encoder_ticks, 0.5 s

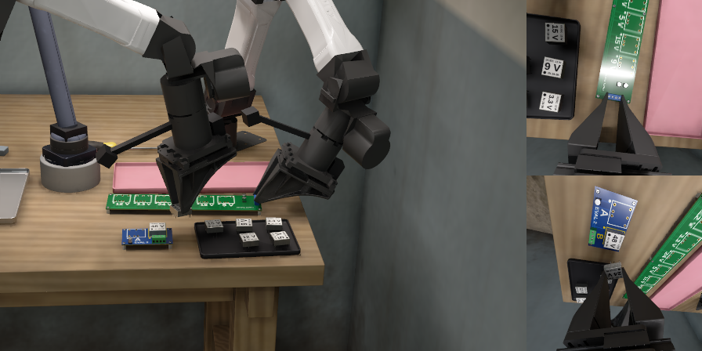R joints 55 20 95 53 85 -21, 272 5 56, 5 22 -97, -97 22 0, 24. L joints 9 21 112 63 67 52, 289 166 26, -32 -34 -88, -73 68 0, 19. Camera 1153 -797 636, -61 68 -41, 73 68 5
2679,2278,3126,2647,3019,1807,24,2146,2287,3326,2768,2812,2643,19

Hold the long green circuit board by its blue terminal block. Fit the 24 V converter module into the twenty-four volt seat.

2788,2248,3166,2679,2963,1523,14,2146,2287,3326,2768,2812,2643,9
